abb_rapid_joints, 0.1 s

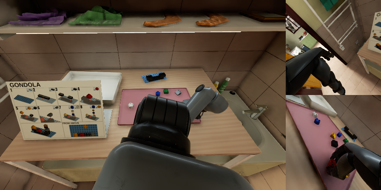R joints 6 -1 124 128 34 -111 -62, -50 -541 26, 0 0 -100, 71 -70 0, 26, tips 17 25 123, 25 68 124, 6 67 124, -13 40 61. L joints 73 58 -46 123 64 -98 72, 552 87 349, 0 0 -100, -100 0 0, 96, tips 17 13 122, 29 -106 123, 6 -107 125, -18 -107 121. Torso joints 676. Base. Head -75 45. Camera 72 -79 594, 19 -69 -70, -96 -27 0
T_ROB_R: MoveAbsJ [6.3,-0.9,124.2,127.6,34.3,-111.3,-61.9], vmax, fine, tool0;
T_ROB_R: g_MoveTo 25.6;
T_ROB_R: Set_thumb [17.1,25.3,123.2];
T_ROB_R: Set_index [25.4,67.7,124.3];
T_ROB_R: Set_middle [5.6,67.2,124.1];
T_ROB_R: Set_ring [-13.2,40.5,61.1];
T_ROB_L: MoveAbsJ [73.4,58.3,-45.9,122.7,64.0,-98.2,72.0], vmax, fine, tool0;
T_ROB_L: g_MoveTo 96.0;
T_ROB_L: Set_thumb [16.9,12.7,122.0];
T_ROB_L: Set_index [29.1,-106.0,123.5];
T_ROB_L: Set_middle [5.6,-106.9,124.6];
T_ROB_L: Set_ring [-18.0,-107.0,121.0];
Set_torso [676.1];
Set_base [0.0,0.0,0.0];
Set_head [-74.6,44.6];

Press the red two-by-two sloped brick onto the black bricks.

T_ROB_R: MoveAbsJ [6.7,2.3,119.3,127.0,30.8,-110.7,-57.7], vmax, fine, tool0;
T_ROB_R: g_MoveTo 10.7;
T_ROB_R: Set_thumb [20.0,51.5,114.0];
T_ROB_R: Set_index [24.5,54.4,120.6];
T_ROB_R: Set_middle [5.6,53.4,119.0];
T_ROB_R: Set_ring [-13.2,41.0,58.5];
T_ROB_L: MoveAbsJ [73.5,58.3,-46.0,122.6,64.0,-98.2,72.0], vmax, fine, tool0;
